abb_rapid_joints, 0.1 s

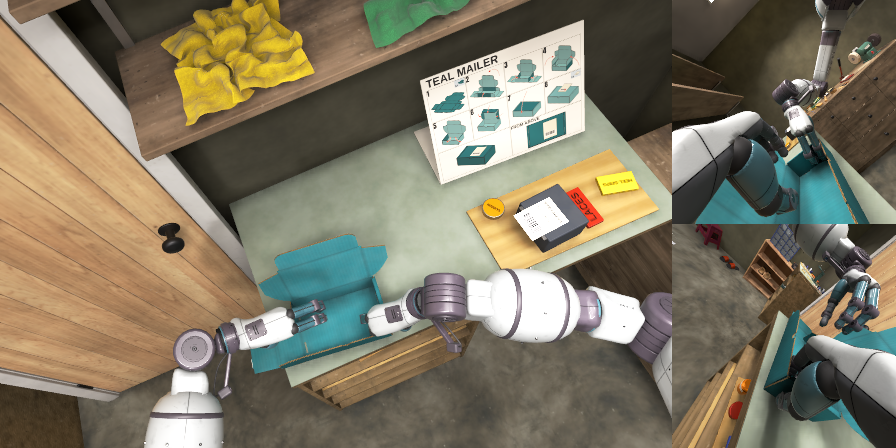R joints 71 27 -63 110 53 -67 -18, 624 107 30, 24 -3 -97, 12 99 0, 4, tips 22 52 152, 29 75 154, 5 78 153. L joints 52 59 -29 95 130 -67 -85, 657 283 130, 18 -54 -82, 2 84 -55, 55, tips 21 -20 153, 30 -96 154, 6 -96 154. Torso joints 486. Base. Camera 335 148 1200, 44 0 -90, -29 -95 -15
T_ROB_R: MoveAbsJ [70.7,26.5,-63.1,109.8,53.3,-66.8,-17.8], vmax, fine, tool0;
T_ROB_R: g_MoveTo 4.2;
T_ROB_R: Set_thumb [21.5,51.7,151.9];
T_ROB_R: Set_index [29.3,74.8,153.7];
T_ROB_R: Set_middle [5.3,77.6,153.4];
T_ROB_L: MoveAbsJ [51.9,59.3,-29.3,94.9,130.5,-66.9,-84.5], vmax, fine, tool0;
T_ROB_L: g_MoveTo 54.9;
T_ROB_L: Set_thumb [20.8,-20.4,153.3];
T_ROB_L: Set_index [30.2,-95.5,154.4];
T_ROB_L: Set_middle [5.9,-95.8,154.1];
Set_torso [485.5];
Set_base [0.0,0.0,0.0];

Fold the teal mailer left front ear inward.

T_ROB_R: MoveAbsJ [72.4,26.4,-63.4,105.9,56.5,-65.1,-21.7], vmax, fine, tool0;
T_ROB_R: g_MoveTo 0.0;
T_ROB_R: Set_thumb [24.8,74.1,141.7];
T_ROB_R: Set_index [28.9,60.4,148.3];
T_ROB_R: Set_middle [6.5,69.0,150.9];
T_ROB_L: MoveAbsJ [52.7,59.9,-28.8,91.3,129.8,-68.1,-89.7], vmax, fine, tool0;
T_ROB_L: Set_thumb [21.0,-20.3,153.3];
T_ROB_L: Set_index [30.3,-95.6,154.3];
T_ROB_L: Set_middle [6.0,-95.9,154.0];
Set_base [0.1,0.1,0.0];
